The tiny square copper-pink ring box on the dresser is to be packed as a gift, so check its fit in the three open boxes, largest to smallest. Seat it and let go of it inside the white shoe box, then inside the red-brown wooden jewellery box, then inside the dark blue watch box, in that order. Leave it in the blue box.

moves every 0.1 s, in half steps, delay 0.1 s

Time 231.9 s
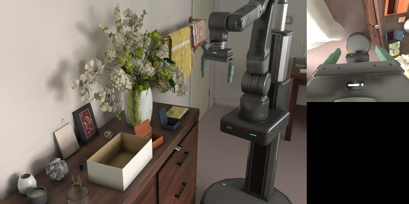C521 R566601568500600500424500565110e628517631

hold
R500504500
R500514500e500514500
R500528500e502532501
R500540500e502542501
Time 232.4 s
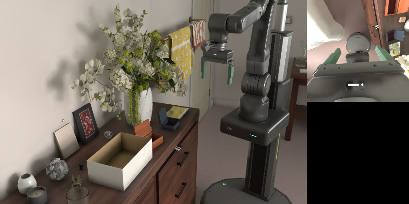C521 R566604568500600500424500565110e628520631

R500550500e498542499
R502552501e499542497
R502546501e500542500
R500540500e500542500
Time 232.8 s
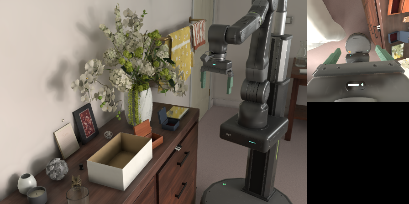C521 R566616568500600500424500565110e628529630

R500538500e500542500
R500540500e500542500
R502542501e500542500
R502542501e500542500
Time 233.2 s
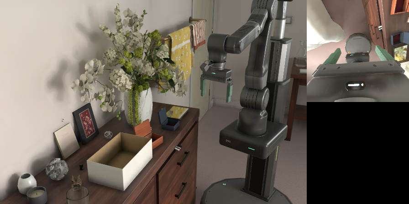C521 R566624568500600500424500565110e628538630

R500540500e500542500
R499538502e500542500
R499532502e501542503
R500518500e502532504
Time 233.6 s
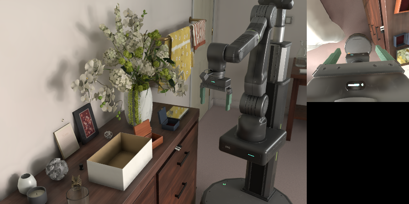C521 R566632568500600500424500565110e628548631

hold
hold
hold
hold
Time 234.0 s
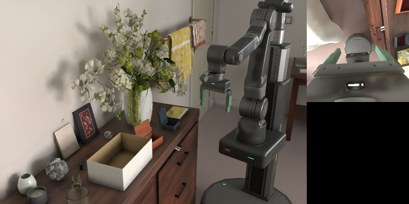C521 R566633568500600500424500565110e628549631

hold
R495504504499504502460
R486506508495510504460
R476510514493516508460
R469514519491522511500
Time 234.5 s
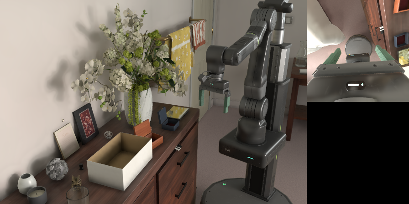C521 R563634569497600497428500570100e629549632

R459516523489526512460
R454516524488528514469
R453518526489530515500
R455518527490532517500
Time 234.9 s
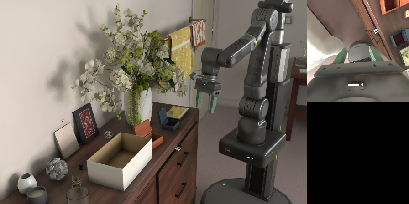C521 R553638575486599491445500583051e630549633

R453518526490532517500
R455518527492530518500
R452518528494530519500
R451518530494530519500
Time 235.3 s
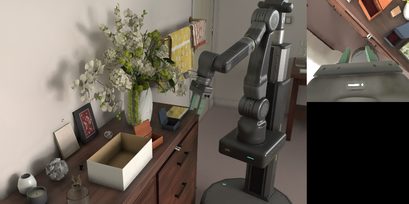C521 R541643582469595490469500595047e631549633

R451518530495532518500
R453518531496532519500
R454516529498530520500
R454516529498530520500
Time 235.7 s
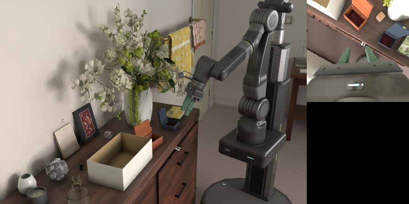C521 R531646588455589496492500600047e628549630

R454516532498530520500
R455518534501532519500
R455518534503532520500
R456518533503530520500
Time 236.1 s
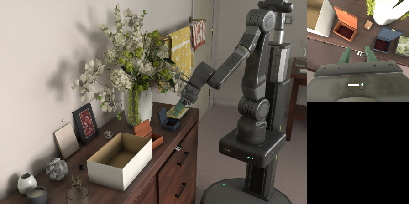C521 R522650595444583508513500599047e621550625

R456516533503530520500
R453514531504532518500
R450512527505530519500
R448510523507530520500
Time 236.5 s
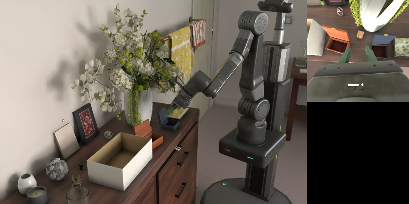C521 R512653601437574524535500594047e610551618

R449512521506528517500
R452516519505524515500
R461526517506516510500
R467534513505510507500
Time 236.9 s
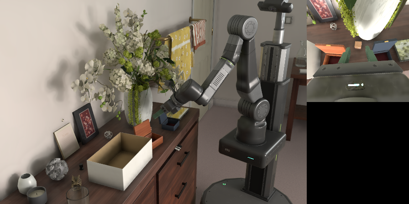C521 R501657605435566538551500586047e597555611

R477534512502506504500
R486528508
R494516506
hold
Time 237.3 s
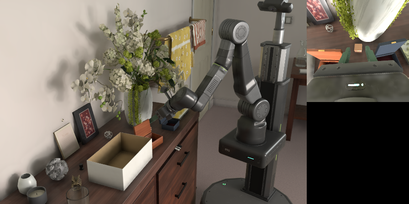C521 R497664608435564541553500585047e589558609

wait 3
R503498499
hold
R504498500
hold
R502498501
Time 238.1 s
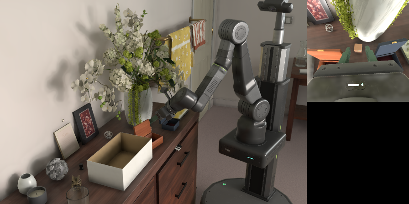C521 R498663607435564541553500585047e590558609

hold
R500500500
R497510501
R493524505
R488538509
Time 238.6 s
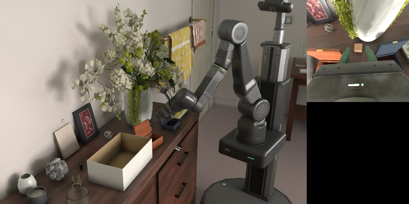C521 R497666608435564541553500585047e587559608

R484544512
R485542510
R488534509
R492524507
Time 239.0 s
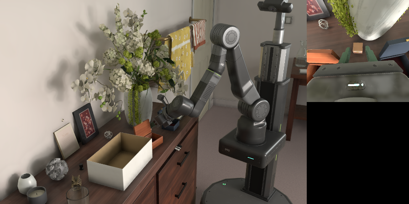C521 R493676610435564541553500585047e578563607

R494516503
R499508502
hold
R502498501
